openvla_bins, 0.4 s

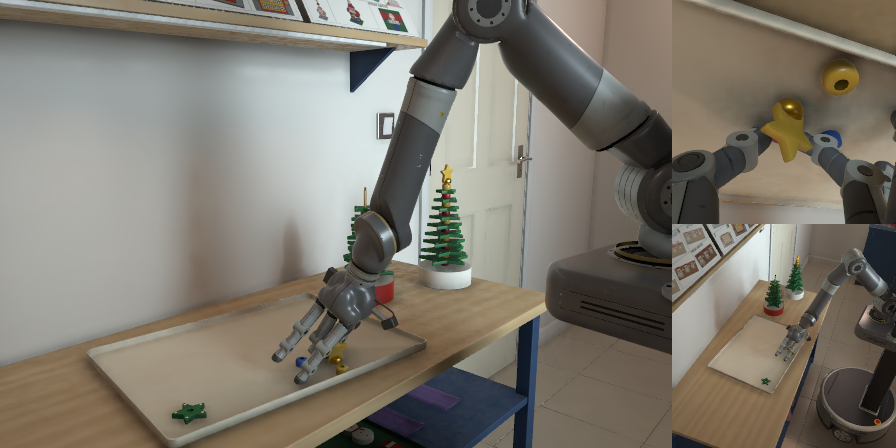R -20 242 1107, -37 82 44, -60 15 -79, 17, tips 0 -24 176, 30 107 170, 0 16 177, -30 106 172. Base. Camera 482, -1 -98 -20

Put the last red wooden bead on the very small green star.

126 117 128 128 128 128 4 128 128 128 128 129 127 128 128 128 128 128 128 128 128 128
